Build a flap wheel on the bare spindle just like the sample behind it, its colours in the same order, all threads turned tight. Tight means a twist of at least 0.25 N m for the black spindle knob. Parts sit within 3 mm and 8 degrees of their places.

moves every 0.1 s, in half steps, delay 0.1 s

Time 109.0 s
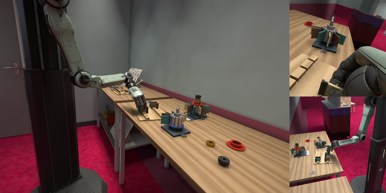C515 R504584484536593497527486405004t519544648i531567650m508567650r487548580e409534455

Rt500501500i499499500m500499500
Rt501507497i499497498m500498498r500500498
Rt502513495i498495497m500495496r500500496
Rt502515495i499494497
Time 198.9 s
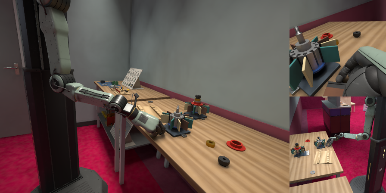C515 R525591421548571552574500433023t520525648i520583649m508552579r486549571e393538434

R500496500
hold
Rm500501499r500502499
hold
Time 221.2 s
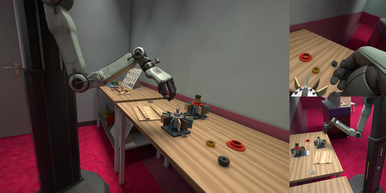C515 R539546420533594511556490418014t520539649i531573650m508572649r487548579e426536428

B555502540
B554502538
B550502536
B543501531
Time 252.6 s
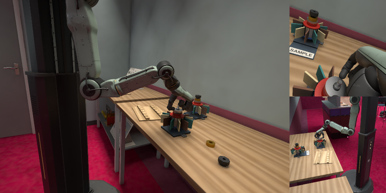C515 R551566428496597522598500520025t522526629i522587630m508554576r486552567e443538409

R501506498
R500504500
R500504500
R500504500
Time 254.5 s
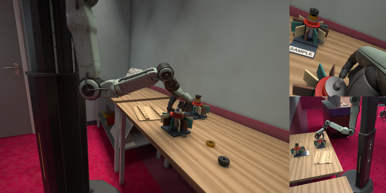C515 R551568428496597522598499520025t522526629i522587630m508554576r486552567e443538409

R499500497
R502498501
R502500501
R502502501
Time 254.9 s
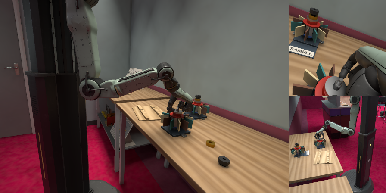C515 R551568428496597522598499520025t523526629i522587630m508554576r486552567e443538409

R502504501
R500504500
R500506500
R499504502
R498502503
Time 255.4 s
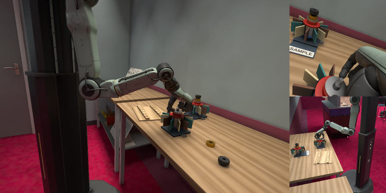C515 R551568428496597522598499520025t523526629i522587630m508554576r486552567e442538409

R496502502
R498498503
R500498504
hold
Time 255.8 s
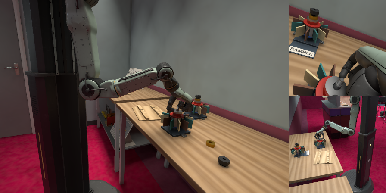C515 R551568429496597522598499520025t522526629i522587631m508554576r486552567e442538409

R503498502
hold
R502500501
R502502501
R502504501
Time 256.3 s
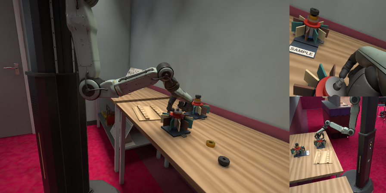C515 R551568429496597522598500520025t522526629i522587631m508554576r486552567e443538409

R500506500
R502506501
R505504503
R506502501
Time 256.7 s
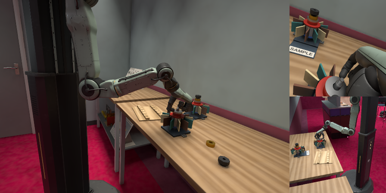C515 R551568429496597522598499520025t522526629i522587630m508554576r486552567e443538409

R501502498
hold
R500504500
hold
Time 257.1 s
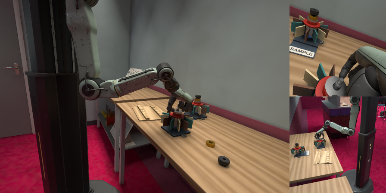C515 R551568428496597522598499520025t523526629i522587630m508554576r486552567e442538409

R500506500
R503504499
R504502498
hold
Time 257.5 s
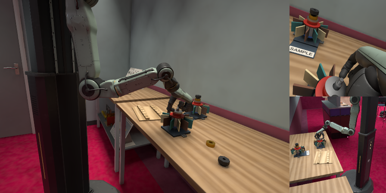C515 R551568428496597522598499520025t523526629i522587630m508554576r486552567e443538409

R504500498
R502498497
R501500498
R500502500
hold
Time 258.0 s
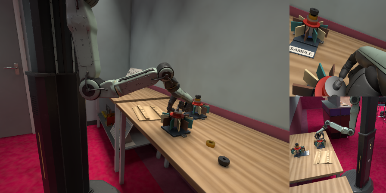C515 R551568428496597522598499520025t523526629i522587630m508554576r486552567e443538409

R500504500
R501506498
hold
R502502497
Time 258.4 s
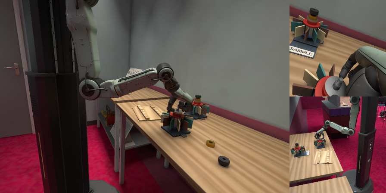C515 R551568428496597522598499520025t523526629i523587630m508554576r486552567e443538409

R499500497
R499502497
hold
R501504498
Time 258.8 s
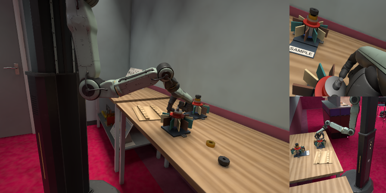C515 R551568428496597522598499520025t523526629i523587630m508554576r486552567e442538409

R500506500
hold
hold
R497504498
R497502498
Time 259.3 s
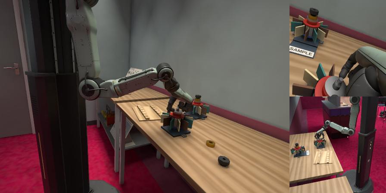C515 R551568428496597522598499520025t523526629i523587630m508554576r486552567e442538409

hold
R495500501
hold
R497500501
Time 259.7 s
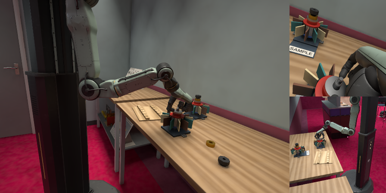C515 R551568428496597522598499520025t523527629i522588631m508554576r486552567e442538409

R498498503
hold
R497502501
R500504500
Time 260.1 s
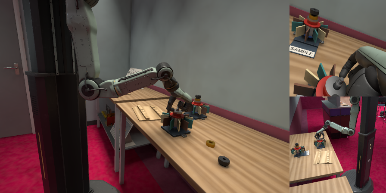C515 R551568428496597522598499520025t522527629i522588631m508554576r486552567e442538409

R500506500
hold
R499504502
R500502504
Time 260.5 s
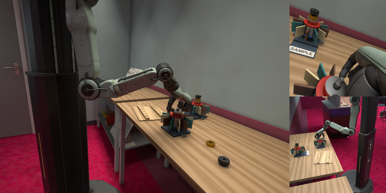C515 R551568428496597522598499520025t522526629i522588631m508554576r486552567e442538409

R501502505
R501500505
R501500505
R501500503
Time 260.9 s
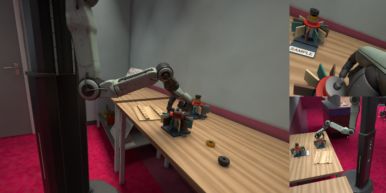C515 R551568429496597522598499520025t522526629i522587631m508554576r486552567e442538409

R500502500
R500504500
hold
R499504502
R502502504
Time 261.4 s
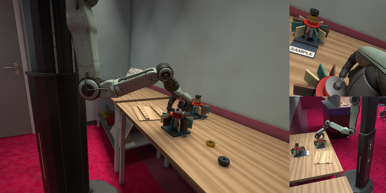C515 R551568429496597522598499520025t522526629i522587630m508554576r486552567e442538409

R504502505
R506502506
R506498506
R503498502
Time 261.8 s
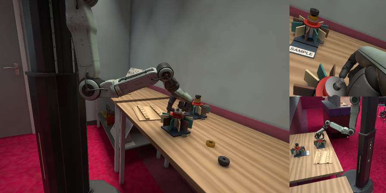C515 R551568429496597522598500520025t522526629i522587630m508554576r486552567e443538409

R503502499
hold
R502504501
R502506501
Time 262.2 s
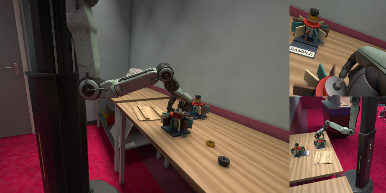C515 R551568429496597522598499520025t522526629i522587630m508554576r486552567e443538409

R502504501
R504502500
hold
R503502499
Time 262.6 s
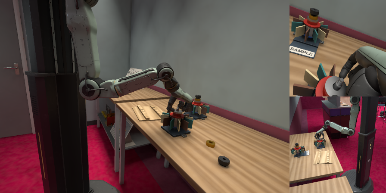C515 R551568429496597522598499520025t523526629i522587630m508554576r486552567e443538409

R501504498
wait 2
R503504499
R505502499
R507502497
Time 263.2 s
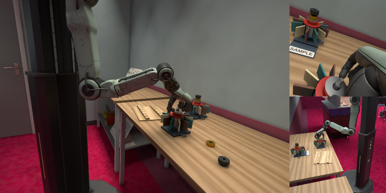C515 R551568428496597522598499520025t523526629i522587630m508554576r486552567e443538409

R508498495
R504498500
R502500501500500500500
R502502501
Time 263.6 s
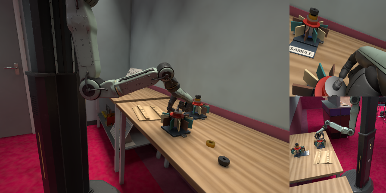C515 R551568428496597522598500520025t523526629i522586630m508554576r486552567e443538409

R502504501
R500504500
hold
R503502499
R502502497
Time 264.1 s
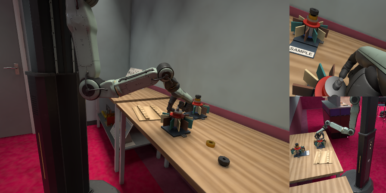C515 R551568428496597522598499520025t523525629i522586630m508554576r486552567e443538409

R503500495
R500498496
R498498499
R500502500t499514495
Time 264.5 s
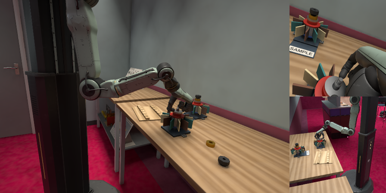C515 R551568428496597522598500520025t523526629i522587631m508554576r486552567e443538409

R500504500
hold
R500506500
R499506497
R498502496
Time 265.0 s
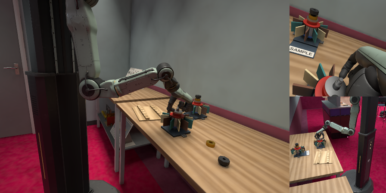C515 R551568428496597523598499520025t523526629i522587630m508554576r486552567e442538409

R498502496
R498500496
hold
R498500499
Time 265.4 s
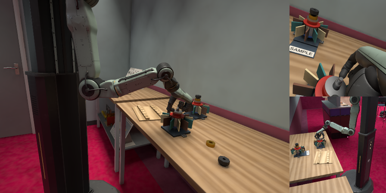C515 R551568428496597522598499520025t523526629i522587631m508554576r486552567e442538409

R498502499
R498504499
hold
R498506499
R497504501
R496502500
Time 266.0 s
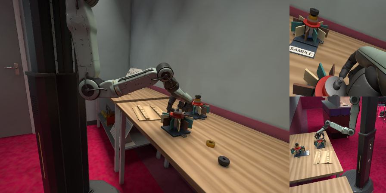C515 R551568428496597523598499520025t522526629i522587630m508554576r486552567e442538409

R495502501
R495500501
R496498502
R499502502
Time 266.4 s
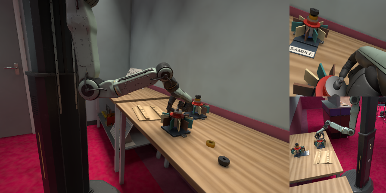C515 R550568428496597522598499520025t522527628i522588631m508554576r486552567e442538409

R500504500
R500504500
R500506500
hold
